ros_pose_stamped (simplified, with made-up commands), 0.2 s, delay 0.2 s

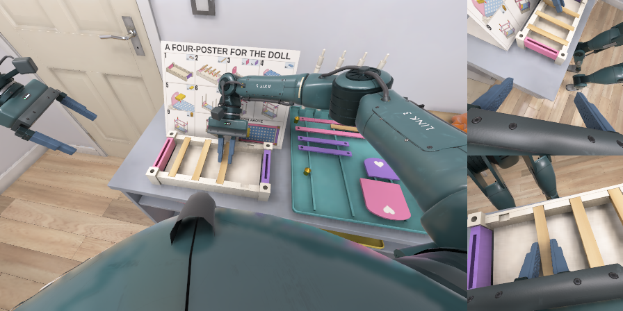R 437 -39 49, -60 20 -77, 31 95 1, 19. L 484 311 172, -6 -57 -82, -99 11 0, 107. Base. Head -9 52. Camera 103 -12 495, 61 -10 -79, -16 -99 0
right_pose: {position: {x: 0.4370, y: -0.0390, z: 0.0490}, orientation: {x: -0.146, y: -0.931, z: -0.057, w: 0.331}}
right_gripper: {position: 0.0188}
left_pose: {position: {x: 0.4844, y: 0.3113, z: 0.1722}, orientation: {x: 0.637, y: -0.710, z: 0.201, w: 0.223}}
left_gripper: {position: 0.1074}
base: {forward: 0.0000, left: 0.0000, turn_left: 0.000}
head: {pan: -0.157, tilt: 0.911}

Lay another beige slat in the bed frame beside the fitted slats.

right_pose: {position: {x: 0.4369, y: -0.0390, z: 0.0470}, orientation: {x: -0.146, y: -0.931, z: -0.057, w: 0.331}}
right_gripper: {position: 0.0298}
left_pose: {position: {x: 0.4847, y: 0.3112, z: 0.1718}, orientation: {x: 0.637, y: -0.710, z: 0.201, w: 0.223}}
base: {forward: 0.0000, left: 0.0001, turn_left: 0.000}
